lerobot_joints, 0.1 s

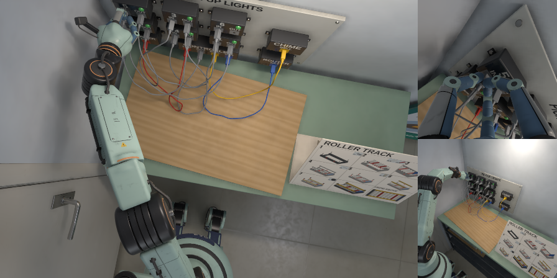R joints -31 31 70 -63 28 138, 713 315 1184, 86 7 -51, 26 -91 32, 4, tips 0 -16 146, 0 0 138, -12 8 146. Torso joints 270. Base. Camera 347 27 2015, 8 -1 -100, 17 -98 2
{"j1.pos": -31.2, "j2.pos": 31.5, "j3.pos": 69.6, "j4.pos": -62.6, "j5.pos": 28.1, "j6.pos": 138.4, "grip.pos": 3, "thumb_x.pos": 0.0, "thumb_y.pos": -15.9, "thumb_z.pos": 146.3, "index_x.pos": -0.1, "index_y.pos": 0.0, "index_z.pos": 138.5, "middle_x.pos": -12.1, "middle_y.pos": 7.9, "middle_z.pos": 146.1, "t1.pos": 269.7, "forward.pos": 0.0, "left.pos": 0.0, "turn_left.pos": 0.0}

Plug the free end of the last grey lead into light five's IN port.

{"j1.pos": -31.4, "j2.pos": 30.5, "j3.pos": 70.8, "j4.pos": -63.2, "j5.pos": 28.2, "j6.pos": 139.0, "grip.pos": 7, "thumb_x.pos": 0.0, "thumb_y.pos": -19.9, "thumb_z.pos": 146.2, "index_x.pos": 3.9, "index_y.pos": 2.5, "index_z.pos": 139.4, "middle_x.pos": -15.6, "middle_y.pos": 9.9, "middle_z.pos": 146.1, "t1.pos": 269.7, "forward.pos": 0.1, "left.pos": 0.0, "turn_left.pos": 0.0}
